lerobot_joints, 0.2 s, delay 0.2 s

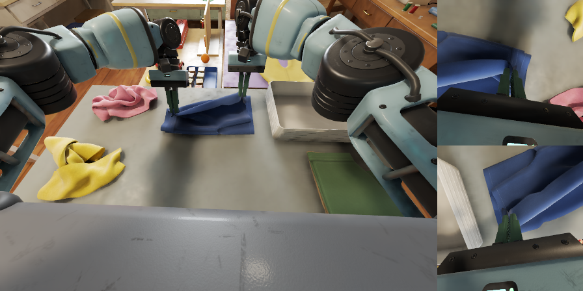R joints 126 -6 -110 25 -62 99 -151, 631 -66 77, -26 0 -97, 0 100 0, 4. L joints 125 15 -109 50 122 -105 34, 565 171 53, -52 -1 -85, 0 100 -1, 5. Torso joints 341. Base. Camera 203 2 425, 51 2 -86, 4 -100 0
{"right_j1.pos": 126.3, "right_j2.pos": -6.0, "right_j3.pos": -110.5, "right_j4.pos": 24.5, "right_j5.pos": -61.6, "right_j6.pos": 99.0, "right_j7.pos": -151.1, "right_grip.pos": 3, "left_j1.pos": 125.3, "left_j2.pos": 15.4, "left_j3.pos": -109.0, "left_j4.pos": 50.5, "left_j5.pos": 122.0, "left_j6.pos": -104.7, "left_j7.pos": 33.7, "left_grip.pos": 5, "t1.pos": 341.3, "forward.pos": 0.0, "left.pos": 0.0, "turn_left.pos": 0.0}

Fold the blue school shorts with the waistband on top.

{"right_j1.pos": 127.4, "right_j2.pos": -5.1, "right_j3.pos": -109.9, "right_j4.pos": 26.6, "right_j5.pos": -60.9, "right_j6.pos": 101.2, "right_j7.pos": -149.6, "right_grip.pos": 0, "left_j1.pos": 125.9, "left_j2.pos": 16.2, "left_j3.pos": -108.8, "left_j4.pos": 52.3, "left_j5.pos": 122.4, "left_j6.pos": -105.5, "left_j7.pos": 35.0, "left_grip.pos": 0, "t1.pos": 341.3, "forward.pos": 0.0, "left.pos": 0.0, "turn_left.pos": 0.0}
